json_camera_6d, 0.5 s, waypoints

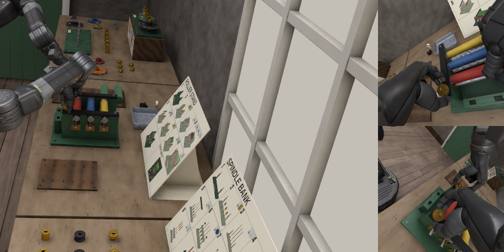R -430 -72 1739, -15 88 44, -42 -46 78, 33, tips 15 23 124, 24 70 125, 6 70 125, -10 41 64, -21 39 58. L -456 -144 1874, -16 89 44, -89 6 -45, 33, tips 15 -23 124, 24 -71 126, 6 -70 125, -10 -40 66, -22 -40 58. Base. Camera 918, 15 -88 -45
{"right": {"position": [-0.430, -0.072, 1.739], "rotation": [-0.892, 0.070, -0.446, -0.425, -0.465, 0.777], "gripper": 0.033, "thumb": [0.015, 0.023, 0.124], "index": [0.024, 0.070, 0.125], "middle": [0.006, 0.070, 0.125], "ring": [-0.010, 0.041, 0.064], "little": [-0.021, 0.039, 0.058]}, "left": {"position": [-0.456, -0.144, 1.874], "rotation": [0.425, 0.459, -0.780, -0.892, 0.064, -0.448], "gripper": 0.033, "thumb": [0.015, -0.023, 0.124], "index": [0.024, -0.071, 0.126], "middle": [0.006, -0.070, 0.125], "ring": [-0.010, -0.040, 0.066], "little": [-0.022, -0.040, 0.058]}, "base": [0.000, 0.000, 0.000]}

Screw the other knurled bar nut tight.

{"right": {"position": [-0.431, -0.072, 1.739], "rotation": [-0.642, 0.256, -0.723, -0.751, -0.398, 0.526], "gripper": 0.032, "thumb": [0.015, 0.023, 0.124], "index": [0.024, 0.071, 0.125], "middle": [0.006, 0.070, 0.125], "ring": [-0.010, 0.040, 0.066], "little": [-0.021, 0.039, 0.059]}, "left": {"position": [-0.456, -0.145, 1.874], "rotation": [0.747, 0.403, -0.529, -0.646, 0.247, -0.723], "gripper": 0.033, "thumb": [0.015, -0.023, 0.124], "index": [0.024, -0.071, 0.126], "middle": [0.006, -0.070, 0.125], "ring": [-0.010, -0.040, 0.066], "little": [-0.021, -0.039, 0.060]}, "base": [0.000, 0.000, 0.000]}
